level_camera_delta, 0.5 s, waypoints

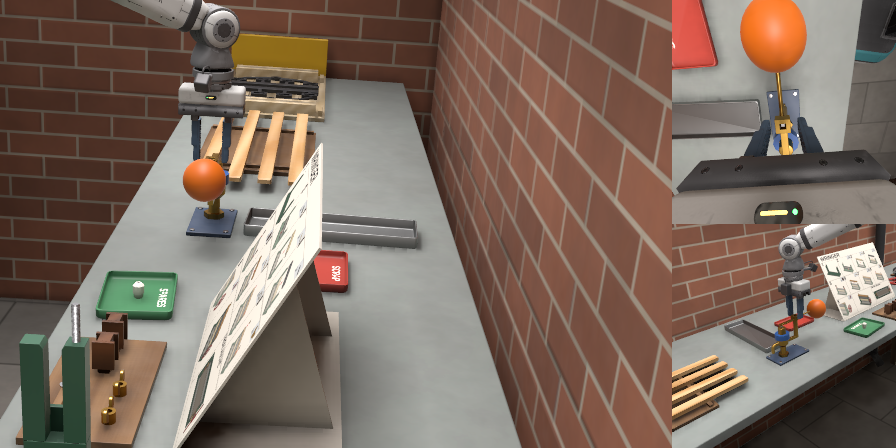R -187 490 1713, 0 100 0, -100 0 -1, 38. Camera 636, 2 33 94, 100 -7 0

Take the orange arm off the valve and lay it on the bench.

R500513500501499500500
